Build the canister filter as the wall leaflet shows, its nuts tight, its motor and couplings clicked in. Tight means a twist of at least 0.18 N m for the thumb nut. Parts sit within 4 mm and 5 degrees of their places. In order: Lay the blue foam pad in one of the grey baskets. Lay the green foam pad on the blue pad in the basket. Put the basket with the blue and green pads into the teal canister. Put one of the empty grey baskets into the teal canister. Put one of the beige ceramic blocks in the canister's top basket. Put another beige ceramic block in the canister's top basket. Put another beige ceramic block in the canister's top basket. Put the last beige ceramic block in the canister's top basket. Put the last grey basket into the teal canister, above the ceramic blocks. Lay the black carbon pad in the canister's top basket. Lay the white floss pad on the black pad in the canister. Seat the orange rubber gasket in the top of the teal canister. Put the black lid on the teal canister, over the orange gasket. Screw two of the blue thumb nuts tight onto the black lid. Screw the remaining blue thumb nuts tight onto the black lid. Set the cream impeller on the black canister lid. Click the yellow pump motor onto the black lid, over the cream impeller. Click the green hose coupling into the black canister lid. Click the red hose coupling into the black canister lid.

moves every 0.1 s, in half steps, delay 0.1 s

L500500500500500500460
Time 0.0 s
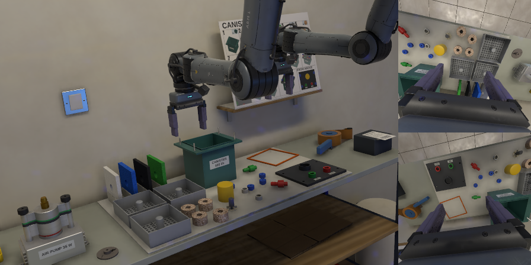C515 R566579636500600500415500448094e622533565 L482589573500600500415500448094e526537494

R507502490 L498506481500500500460
R521508474501500502500 L498514451499500498460
R540516447 L498524421
R556520428501500502500 L498530404500500500460
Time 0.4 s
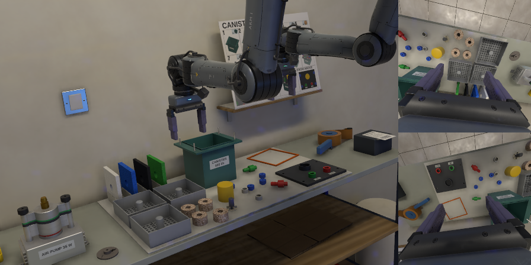C515 R570581632499600501415500448094e624535562 L482591566501600500415500448085e528538490

R566520418 L496532395500500500464
R568520414 L495532394
R566518415 L495530396
R566516415497500500500 L495530396501500502500
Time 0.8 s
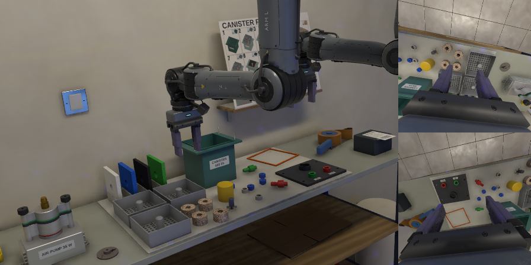C515 R584585613499600501415499448094e638539544 L481598543501600500415501448053e537540475

R566514415 L496526405
R566514415 L497522420
R566516415 L498514447498500501500
R566516415500500497500 L500506477
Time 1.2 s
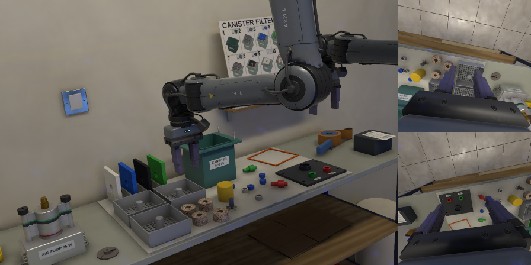C515 R601588592499600500415499448094e656536519 L480603522500600500415500448042e550538465

R565514416
R568514417 L500500503
R558512427
R540508447
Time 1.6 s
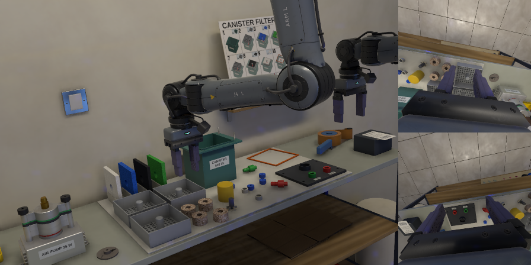C515 R614591575500600500415500448094e668529506 L480603522500600500415500448042e550538464

R523504470
R509502488499500498500
hold
hold
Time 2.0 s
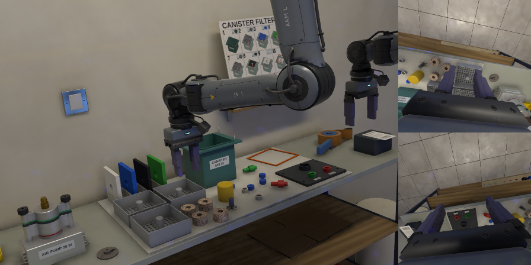C515 R618592570500600500415500448094e674523500 L480603522500600500415500448042e549538464

hold
B503500500
B511499500
R500500503 B522498500
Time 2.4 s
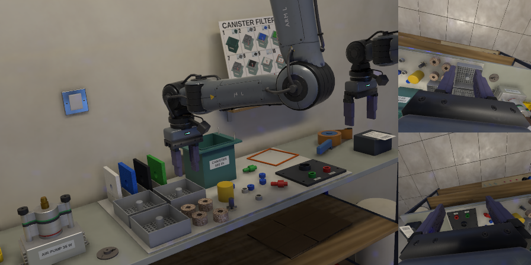C515 R618592570500600500415500448094e673523500 L480603522500600500415500448042e549538464

B533498499
B543497499
R498500501 B551496499
B557496499
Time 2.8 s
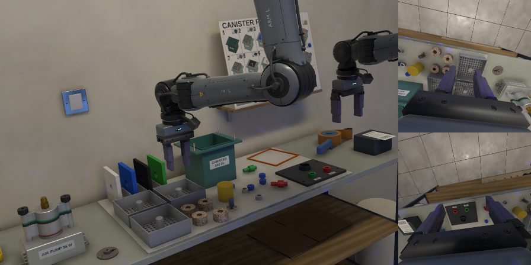C515 R609592588500600500415500448094e664523517 L471603540500600500415500448042e540538482

B561496499
B564495499
B564495499
B563495499
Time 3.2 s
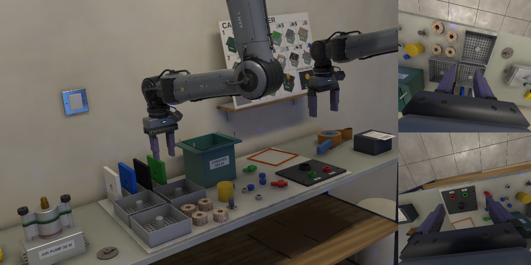C515 R596592613500600500414500448094e651523542 L458603566500600500414500448042e527538507

B560496499
B555496499
B548496499
B539497499
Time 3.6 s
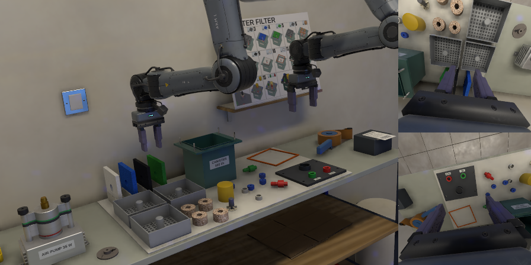C515 R586592633500600500414500448094e642523559 L448603586500600500414500448042e518538525

B529498499
B519499500
B509499500
hold
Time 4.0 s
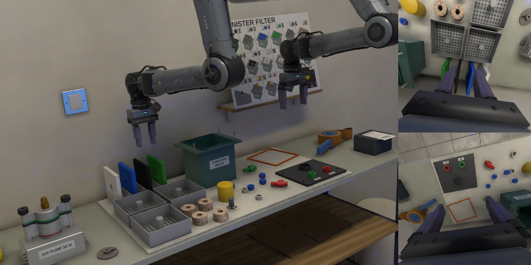C515 R581592643500600500414500449094e636523572 L443603597500600500414500449042e512538538

hold
hold
hold
hold
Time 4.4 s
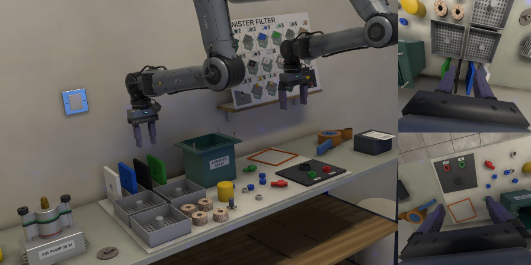C515 R581592643500600500414500449094e636523572 L443603597500600500414500449042e512538538

hold
R500508500e500508500 L500508500e500508500
R500524500e500524500 L500524500e500524500
R500538500e500538500 L500538500e500538500
R500544500e500542500 L500544500e500542500
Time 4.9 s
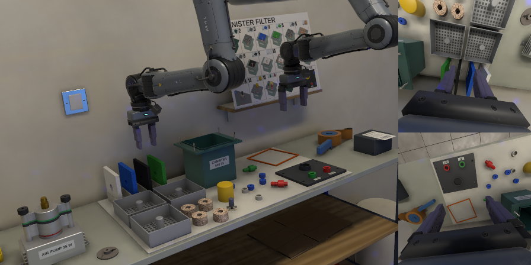C515 R581595643500600500414500449094e636525572 L443606597500600500414500449042e511540538

R500544500e500542500 L500544500e500542500
R500538500e500540500 L500538500e500540500
R500524500e500530500 L500524500e500530500
hold
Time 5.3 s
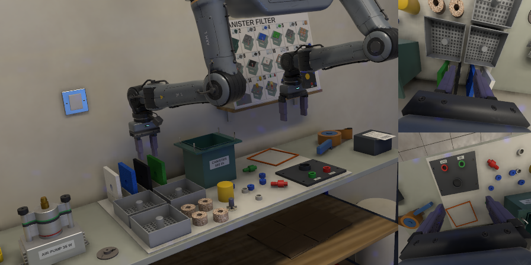C515 R581605643500600500414500449094e636536572 L443616597500600500414500449042e511551538

hold
R500500500
hold
hold
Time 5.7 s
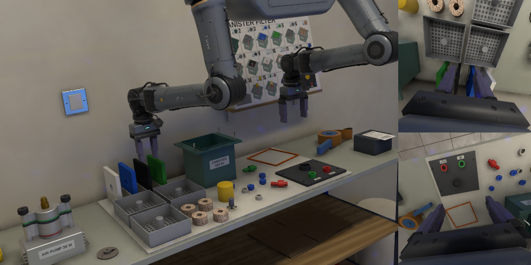C515 R581605643500600500414500449094e636536572 L443616597500600500414500449042e511551538

L490498507499498516500
L482500516502498532500
L477508515513500543500
L473518521526504548500
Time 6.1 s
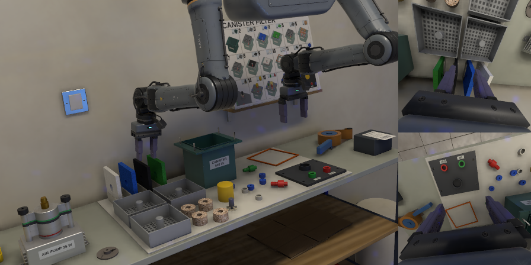C515 R581605643500600500414500449094e636536572 L439617600479598504416484447042e500549523

L466524521540508532500
L454522522546512510500
L454514525530510487500e553522566
L451506522510506470500e515534622
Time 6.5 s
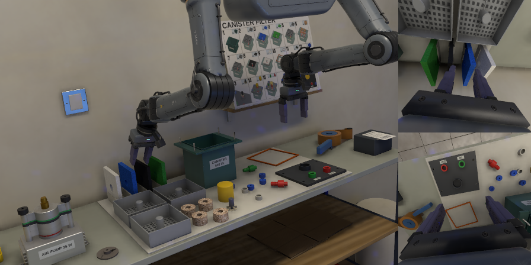C515 R582605643500600500414500449094e636536572 L432621604468590529415487449042e502547518

L453500528494504462500e474532643
L463500534471500462500e432518638
L464498535457498470500
L470496530460496480500
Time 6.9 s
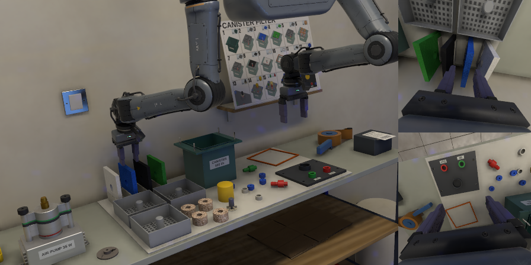C515 R581605643500600500414500449094e636536572 L421622612496599514414504449042e492553551

L482500516470496490500
L494502505485498497500
hold
hold
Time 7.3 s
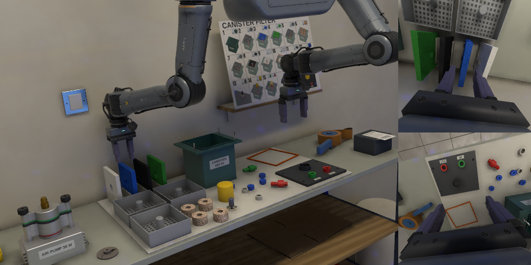C515 R581605643500600500414500449094e636536572 L419621614501600500415500447042e484551555

L500516500
L500532500
L502538499
L500536500
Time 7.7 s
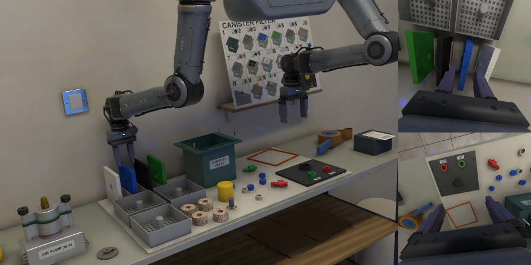C515 R581605643500600500414500449094e636536572 L419627614500600500415500448042e481551554

L500524500
hold
hold
L500498500500500500467
hold
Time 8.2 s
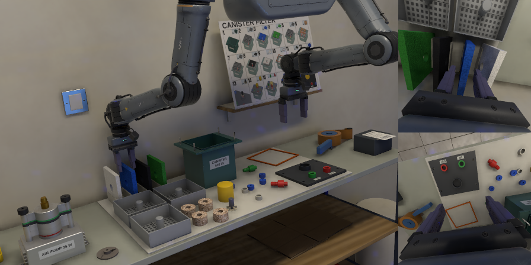C515 R581605643500600500414500449094e636536572 L419630613500600500415500448042e480551554

L500500500
hold
hold
hold
hold
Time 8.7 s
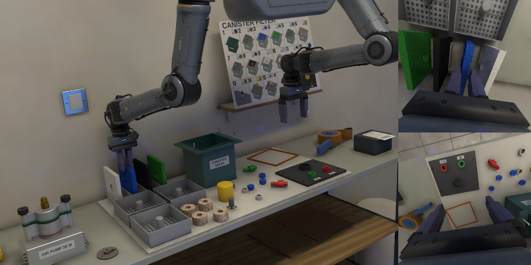C515 R581605643500600500414500449094e636536572 L419630614500600500415500448015e480551554

L500500500500500500497
hold
hold
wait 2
L501468502
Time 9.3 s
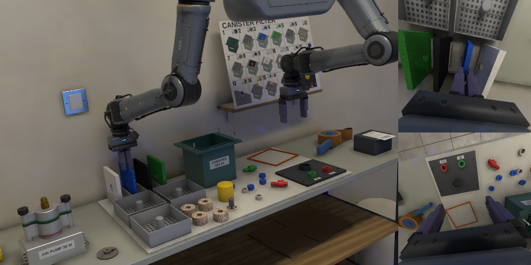C515 R581605643500600500414500449094e636536572 L419630614500600500415500448009e480551554

L503438500501498502500
L507434492504492509500
L517446482511482517500
L527462469518470524500
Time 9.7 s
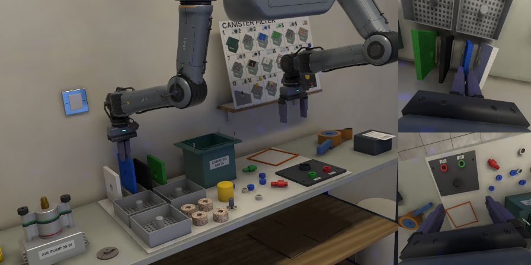C515 R581605643500600500414500449094e636536572 L420619613497600502416499445009e486552553

L536476462527462529500
L543484454536460530500
L548486451541460527500
L551488448546460520500
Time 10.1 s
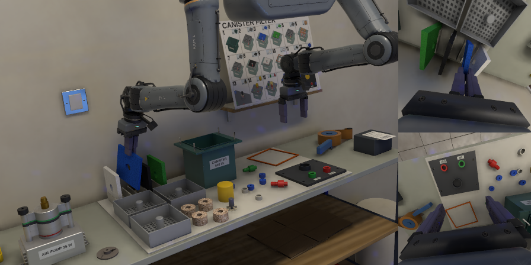C515 R581605643500600500414500449094e636536572 L427613605474595517435496425009e499550528

L551494446548462514500
L555502443552464508500
L555510443554466504500e602442455
L557518449554470499500
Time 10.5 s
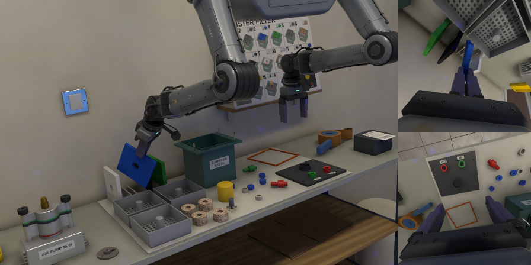C515 R581605643500600500414500449094e636536572 L439611593456581539459521411009e520539508

L560524459555474493500
L561532474556476487500
L561536484558478483500
L558538496557482479500
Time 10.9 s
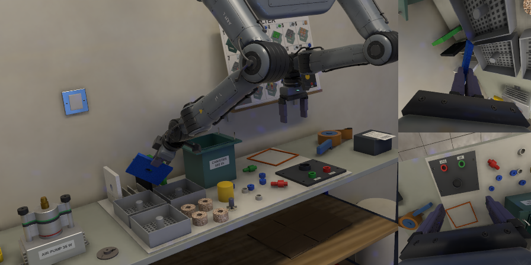C515 R581605643500600500414500449094e636536572 L454618584448560561483563424009e536529504

L558542506556486477500
L557542519556488475500
L555544526553488474500
L543546523541492478500
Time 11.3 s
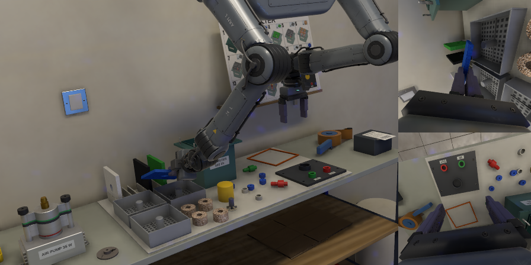C515 R581605643500600500414500449094e636536572 L465626585450542576502588453009e536533508

L529542515528496484500
L513524507514498492500
L504508502
hold
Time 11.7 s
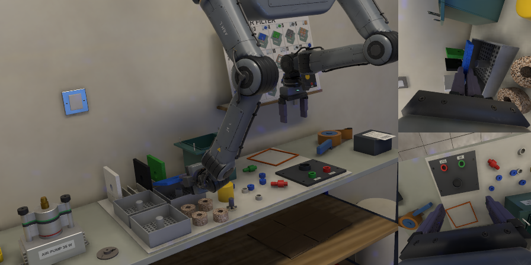C515 R581605643500600500414500449094e636536572 L472634588450529582515596475009e530539514

hold
L503504500
L507510500
L504520499499500498500
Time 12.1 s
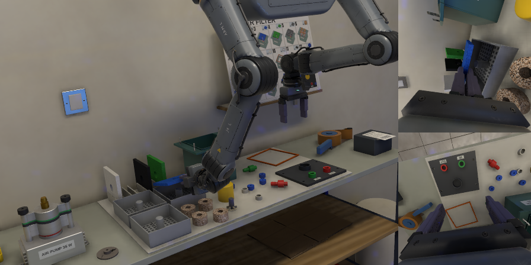C515 R581605643500600500414500449094e636536572 L473635588450530582515596474009e529540515

L502528499
L500528500
L500524500500498500511
L499512498
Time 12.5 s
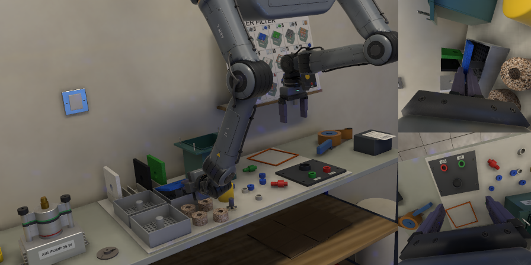C515 R581605643500600500414500449094e636536572 L473640588451530581516595474009e526542517

L500504500
hold
hold
hold
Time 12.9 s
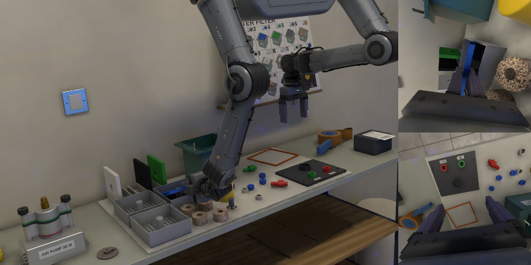C515 R581605643500600500414500449094e636536572 L473642588450530581516595474020e525543518

hold
hold
hold
hold
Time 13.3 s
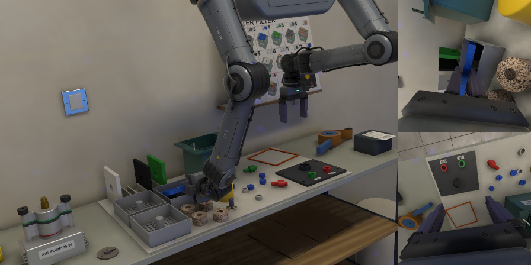C515 R581605643500600500414500449094e636536572 L473642588450530581516595474020e525543518

L513500477
L524500459497502502500
L520494464482508506500
L507484487466512508522
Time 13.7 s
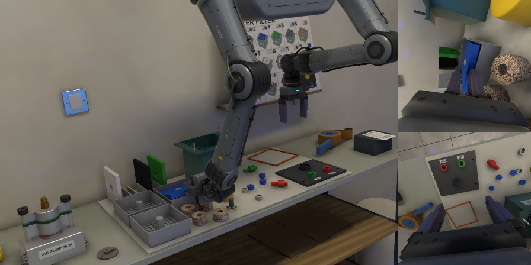C515 R581605643500600500414500449094e636536572 L476642584450531581515595473020e526542516

L493478513454518512500
L482476529448524514500
L473474541447528513500
L468476544447530513500
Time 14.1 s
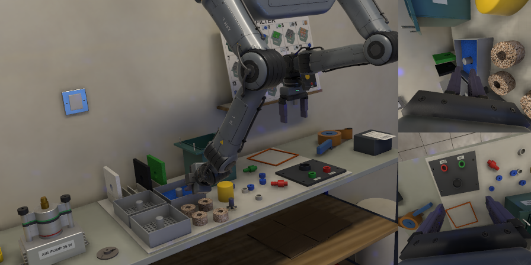C515 R581605643500600500414500449094e636536572 L475638585457552574501582443020e534534509

L468478550449534512500
L466478554450538508500
L461478558451540505500
L459478559452540504500
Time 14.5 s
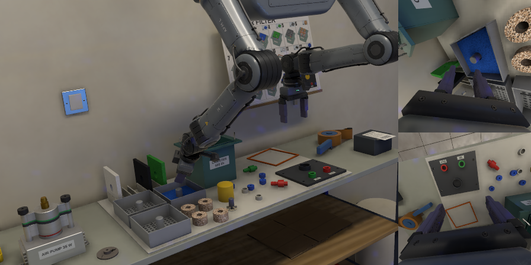C515 R581605643500600500414500449094e636536572 L468632596469575558476553419042e529536508

L461478560454542502500
L461478558454544500500
L457476558455546497500
L453476561456546496500
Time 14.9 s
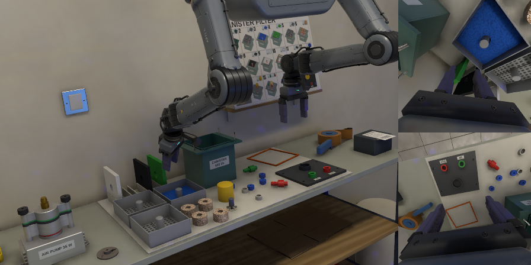C515 R581605643500600500414500449094e636536572 L459627610483592536448523418042e511546517

L453476566460546493500
L454480568460546490500
L463488556469538489500
L472494539478526491500
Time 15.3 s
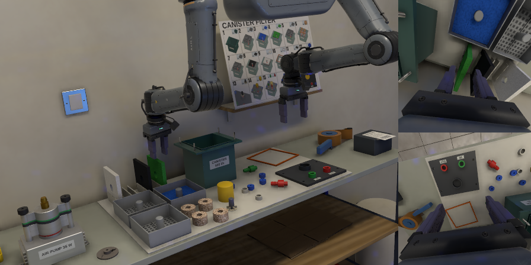C515 R581605643500600500414500449094e636536572 L448622624495599509422502438042e494552543

L489500519489512496500
hold
L502502499500500500500
hold
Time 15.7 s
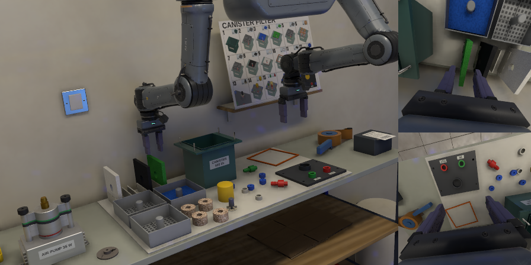C515 R581605643500600500414500449094e636536572 L444621630500600500415500448042e489552555

L500502500
L499516498
L500530497
L500536500
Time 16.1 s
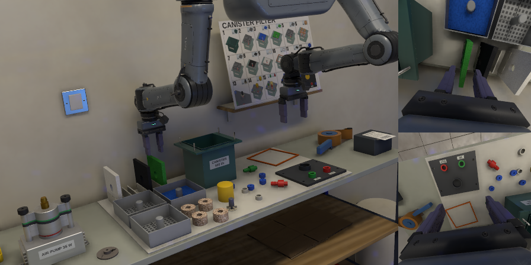C515 R581605643500600500414500449094e636536572 L444624629500600500415500448042e487552554

L500536500
L500522500
L500508500
hold
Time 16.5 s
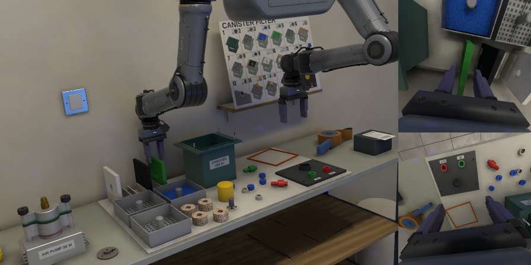C515 R581605643500600500414500449094e636536572 L444630629500600500415500448042e485551554

L500500500500500500466
hold
hold
hold
hold
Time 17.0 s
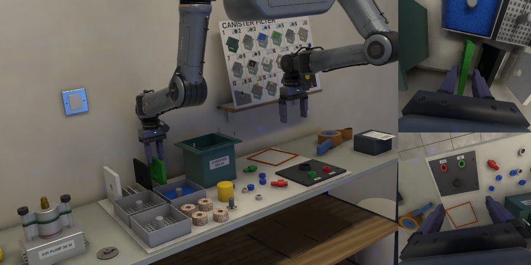C515 R581605643500600500414500449094e636536572 L444630629500600500415500448029e485551554

hold
L500500500500500500497
hold
hold
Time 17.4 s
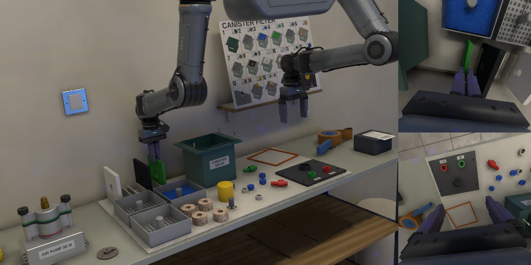C515 R581605643500600500414500449094e636536572 L444630629500600500415500448007e485551554

L500482500
L502462499
L503446498504494502500
L508440491511488504500
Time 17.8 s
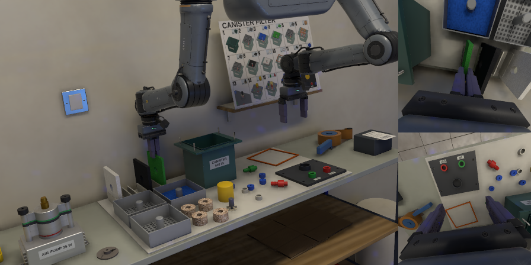C515 R581605643500600500414500449094e636536572 L445624629499600501415500447007e487552554

L514456479520476507500
L521480469530464510500
L526494462536458510500
L529498463542456508500
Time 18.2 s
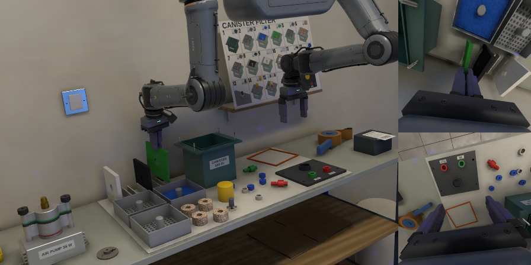C515 R581605643500600500414500449094e636536572 L448616624491598518428506431007e498552542

L529498463545456506500
L532500460544456502500
L536502458546458498500
L537506456548460496500
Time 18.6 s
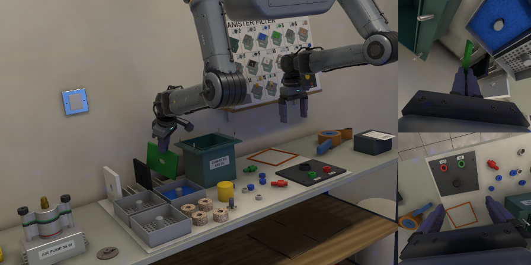C515 R581605643500600500414500449094e636536572 L455616615478587544455531416007e510546519

L539510455548460496500e584454456
L543514454548462494500e574454466
L546520452550466490500
L545526450551468488500
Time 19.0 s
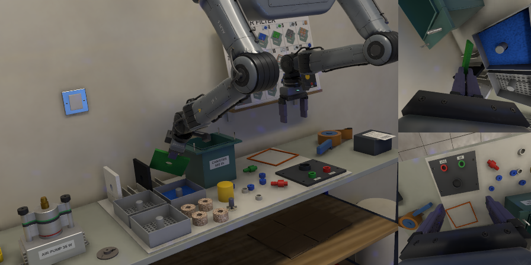C515 R581605643500600500414500449094e636536572 L466620604465566566485566426007e532534507

L540532450552468486500
L531536449553470484500
L518540454552474486500
L505546461547478486500
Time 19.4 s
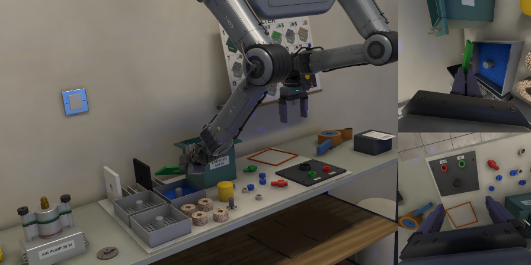C515 R581605643500600500414500449094e636536572 L473628592454542579508590457007e536534509

L499540473536486490500
L496528485521492494500
L498516494
hold
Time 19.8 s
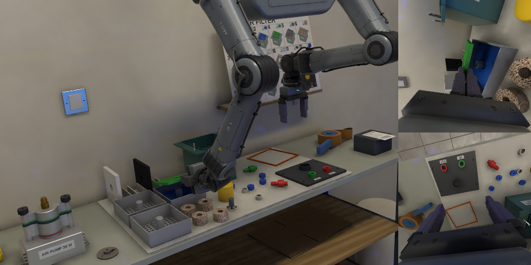C515 R581605643500600500414500449094e636536572 L473635588450529581516596475007e530539513

hold
hold
L500506500
L502514499
L500522500
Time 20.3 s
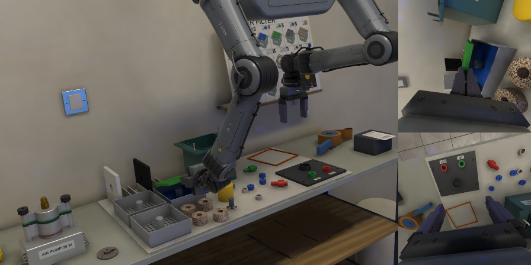C515 R581605643500600500414500449094e636536572 L473635588450530581515595475007e529539514

L500528500
L498528501
L500522500500500500510
hold
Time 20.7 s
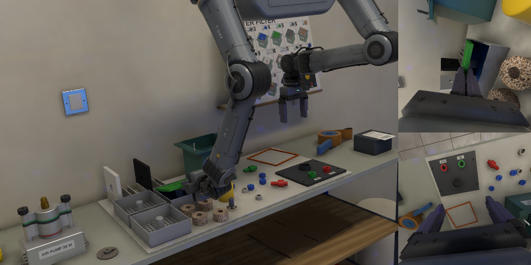C515 R581605643500600500414500449094e636536572 L473641588450530581515596475007e524543518

hold
L500500500
hold
hold
